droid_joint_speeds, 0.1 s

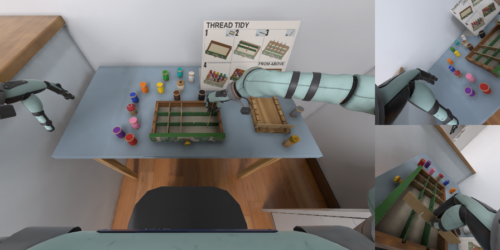R joints 77 63 -80 108 104 -40 -6, 474 -99 84, 2 6 -100, 31 95 7, 0, tips 13 33 105, 18 44 106, 3 45 105. L joints -25 95 54 143 109 -89 80, 339 322 258, 0 0 -100, -100 0 0, 81, tips 13 10 103, 18 -89 104, 3 -89 105. Torso joints 243. Base. Head 0 52. Camera 131 1 533, 52 0 -86, 0 -100 0

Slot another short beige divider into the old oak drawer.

[0.04, -0.52, 0.15, -0.40, 0.60, -0.43, -0.73, 1.00, 0.000, 0.000, 0.000, 0.000, 0.000, 0.000, 0.000, 0.000, 0.000, 0.00, 0.00, 0.00, 0.00, 0.00, 0.00, 0.00, 0.00, 0.000, 0.000, 0.000, 0.000, 0.000, 0.000, 0.000, 0.000, 0.000, 0.000, 0.000, 0.000, 0.00, 0.00, 0.00]
